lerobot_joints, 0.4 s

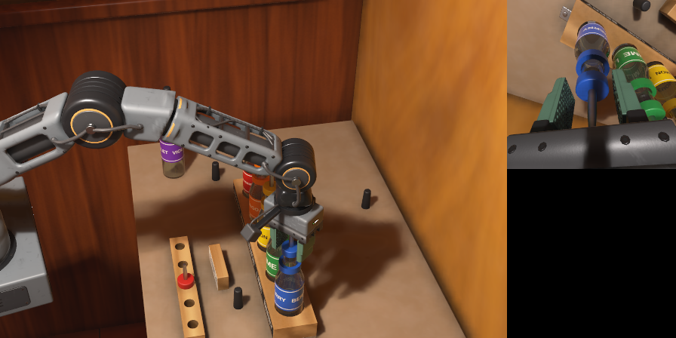R joints 22 54 62 0 64 -51, 612 -220 211, 1 0 -100, -49 87 -1, 46. Torso joints 554. Base. Camera 185 -1098 1178, 29 72 -63, 93 -37 0
{"j1.pos": 21.7, "j2.pos": 54.0, "j3.pos": 61.8, "j4.pos": -0.1, "j5.pos": 63.8, "j6.pos": -51.2, "grip.pos": 49, "t1.pos": 554.4, "forward.pos": 0.0, "left.pos": 0.0, "turn_left.pos": 0.0}

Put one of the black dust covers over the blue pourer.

{"j1.pos": 21.7, "j2.pos": 53.5, "j3.pos": 61.7, "j4.pos": -0.1, "j5.pos": 64.4, "j6.pos": -51.2, "grip.pos": 59, "t1.pos": 554.4, "forward.pos": 0.0, "left.pos": 0.0, "turn_left.pos": 0.0}
